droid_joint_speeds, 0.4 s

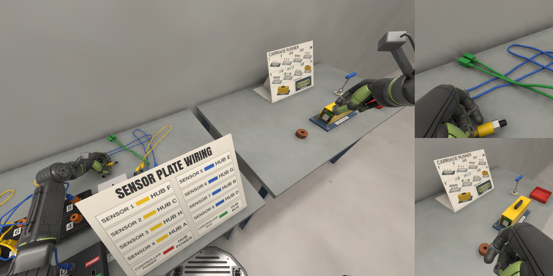R joints 54 80 -30 121 67 -81 84, 468 -361 340, 29 37 -88, 77 -63 -1, 11, tips 17 29 106, 17 65 108, 6 44 74, -10 40 66, -22 39 60. L joints 3 31 18 85 50 -57 11, 487 436 -3, 18 -43 -89, -91 -41 1, 13, tips 17 -27 106, 18 -67 108, 6 -43 75, -10 -40 66, -21 -39 60. Torso joints 452. Base. Head 0 48. Camera 100 0 620, 67 0 -74, 0 -100 0

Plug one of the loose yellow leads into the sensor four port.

[0.00, 0.00, 0.00, 0.00, 0.00, 0.00, 0.00, 0.89, 0.000, 0.000, 0.000, 0.000, 0.000, 0.000, 0.000, 0.000, 0.000, 0.000, 0.000, 0.000, 0.000, 0.000, 0.000, 0.00, 0.00, 0.00, 0.00, 0.00, 0.00, 0.00, 0.86, 0.000, 0.000, 0.000, 0.000, 0.000, 0.000, 0.000, 0.000, 0.000, 0.000, 0.000, 0.000, 0.000, 0.000, 0.000, 0.000, 0.000, 0.000, 0.000, 0.00, 0.00]
